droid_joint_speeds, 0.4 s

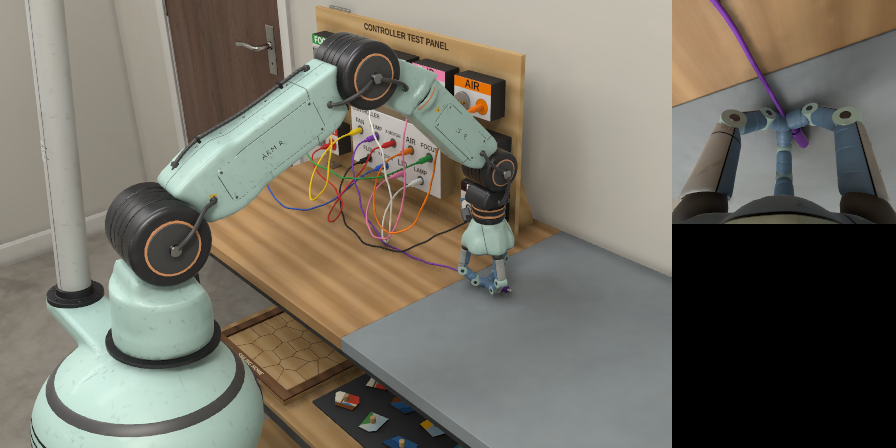R joints 6 52 78 2 43 43, 580 -68 -2, 1 0 -100, 64 -77 0, 0, tips 0 0 130, 8 6 130, -9 5 130. Torso joints 290. Base. Camera -422 -962 828, 53 72 -45, 78 -62 -7

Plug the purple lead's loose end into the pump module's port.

[-0.01, -0.14, 0.08, -0.01, 0.03, -0.05, 0.99, 0.000, -0.001, 0.003, 0.000, 0.000, 0.000, 0.003, 0.000, 0.000, 0.000, 0.000, 0.000, 0.000]
